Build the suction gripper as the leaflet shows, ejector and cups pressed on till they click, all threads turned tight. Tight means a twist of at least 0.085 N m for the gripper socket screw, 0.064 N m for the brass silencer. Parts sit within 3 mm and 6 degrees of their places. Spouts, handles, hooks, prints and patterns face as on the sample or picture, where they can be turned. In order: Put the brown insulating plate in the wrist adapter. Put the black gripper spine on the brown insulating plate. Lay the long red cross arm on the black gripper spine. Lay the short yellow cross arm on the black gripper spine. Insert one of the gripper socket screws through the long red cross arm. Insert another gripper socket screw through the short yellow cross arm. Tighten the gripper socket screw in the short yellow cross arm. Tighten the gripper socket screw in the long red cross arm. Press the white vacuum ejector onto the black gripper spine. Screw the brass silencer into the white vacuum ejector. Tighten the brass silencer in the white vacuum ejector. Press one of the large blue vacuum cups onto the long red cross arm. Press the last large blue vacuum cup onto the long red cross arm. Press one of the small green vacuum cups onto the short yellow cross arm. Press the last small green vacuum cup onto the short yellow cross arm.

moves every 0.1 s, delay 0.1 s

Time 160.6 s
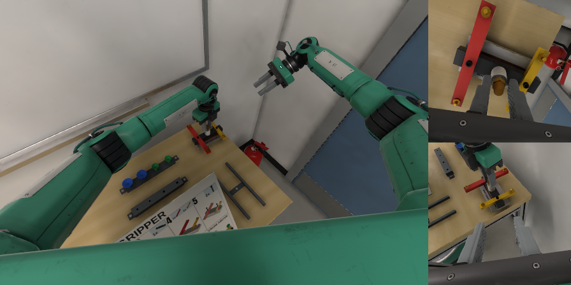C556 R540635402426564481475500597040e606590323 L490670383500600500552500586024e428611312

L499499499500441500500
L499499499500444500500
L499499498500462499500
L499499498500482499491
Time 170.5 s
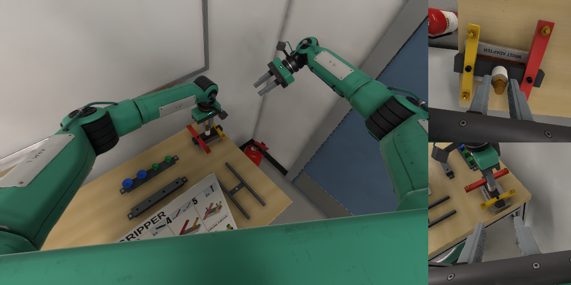C556 R540635402426564481475500597040e606590323 L490671383500600500431500427024e424596319

L499499499500444500500
L499500499500444500500e505510496
L500499499500444499500
L499499498500443500500
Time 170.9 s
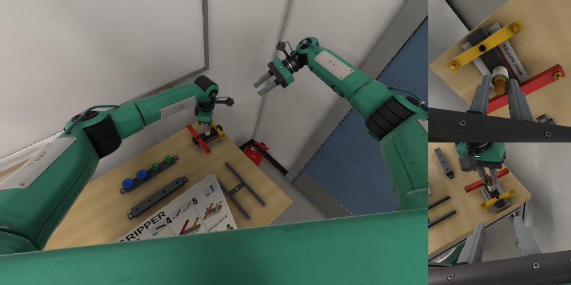C556 R540635402426564481475500597040e606590323 L490671383500600499507499400024e425600317

L499499499500443500500
L499499498500444500500
L499499499501444500500
L499499499501444500500e507510496
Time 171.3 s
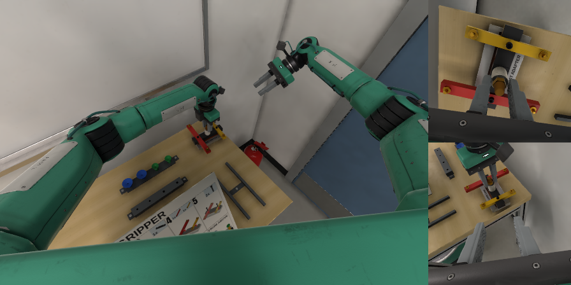C556 R540635402426564481475500597040e606590323 L489671383500600500584500446024e425602316

L500499499500444500500
L499499498500444500500
L499499499500444500500
L499500499500447500500
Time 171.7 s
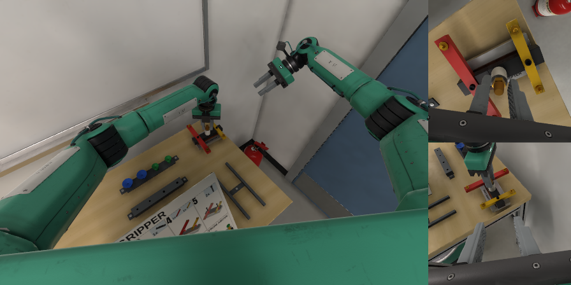C556 R540635402426564481475500597040e606590323 L489671383500600500599500515024e427607314

L499499499500463500500
L500499498500482500491
hold
hold
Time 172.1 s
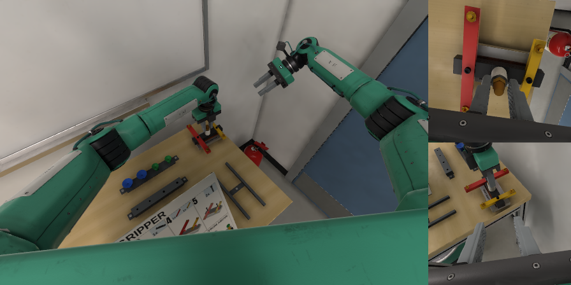C556 R540635402426564481475500597040e606590323 L490671383500600500582500557016e428608313

L499499499500500500497
L499499499500504500500
L499499499500523500500
L499499499501543500496
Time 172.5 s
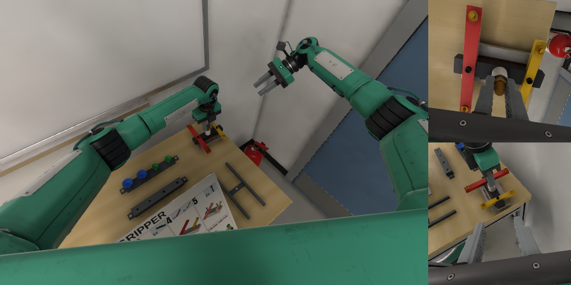C556 R540635402426564481475500597040e606590323 L490671383500600500589501546016e427607314

L499500499500554500509e500494502
L499500499500556500500
L499500498500556500500
L499500498500556500500
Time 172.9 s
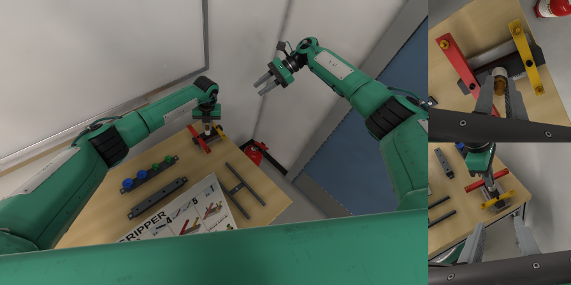C556 R540635402426564481475500597040e606590323 L490671383500600500597500478016e426604315

L499500498500556500500
L498500499500556500500
L498500499500556500500
L498500499500555500500
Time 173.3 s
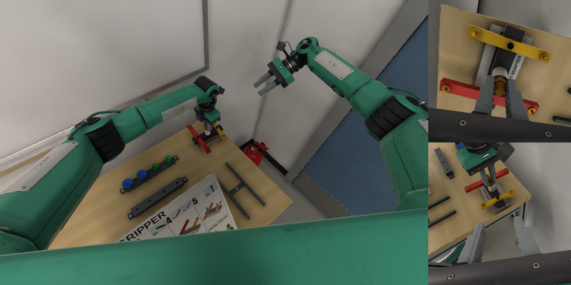C556 R540635402426564481475500597040e606590323 L490671383500600500549500413016e425600317

L498500499500555500500
L498500499501556500500
L498500499501557500500
L498500499500557500500
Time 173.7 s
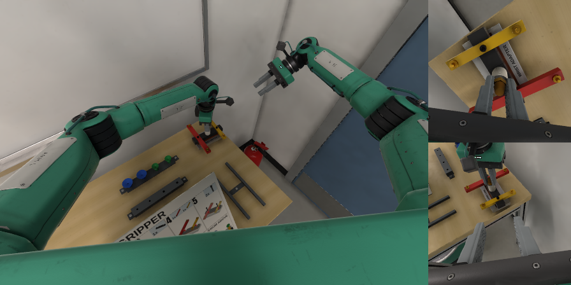C556 R540635402426564481475500597040e606590323 L490671383500600500461500408016e424597319

L498500499500556501500e505497502
L498500499501556501500
L498500499501556500500
L498500499500554500500
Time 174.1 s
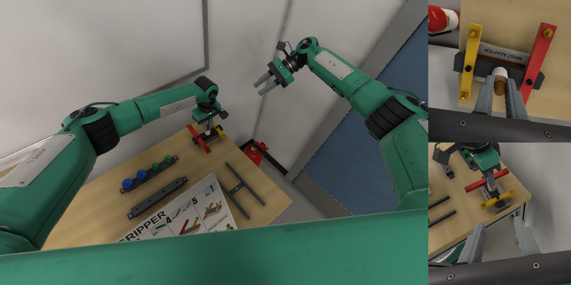C556 R540635402426564481475500597040e606590323 L490671383500600500410500457016e423595319

L498500499500548501500
L498500500500541501500
L499500500500532500500
L499499499501525500500
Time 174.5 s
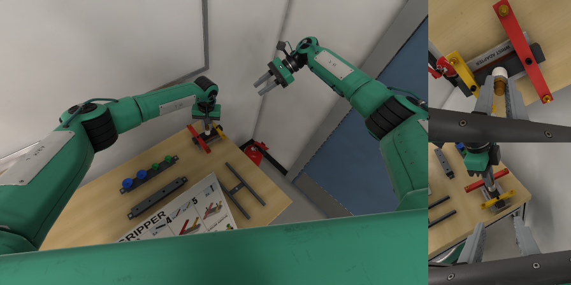C556 R540635402426564481475500597040e606590323 L490671383500600499402500522017e424593320

L499499499501518500500
L498499499500512500500
L498499499500506501507
hold
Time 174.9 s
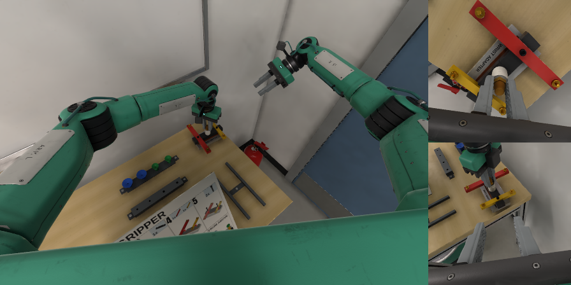C556 R540635402426564481475500597040e606590323 L490671383500600500410501544017e424592320

hold
hold
hold
L499499499500500500510
L499498499500500500507
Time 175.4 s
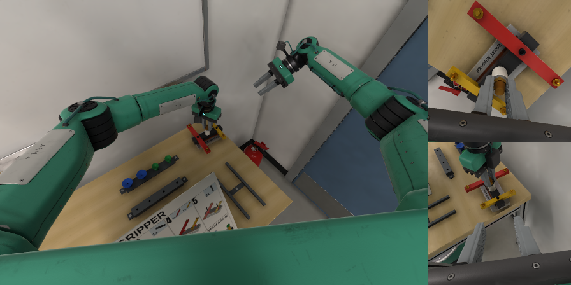C556 R540635402426564481475500597040e606590323 L489671383500600500411500545027e424592320

hold
hold
hold
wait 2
R494504497500500500460 L499492499
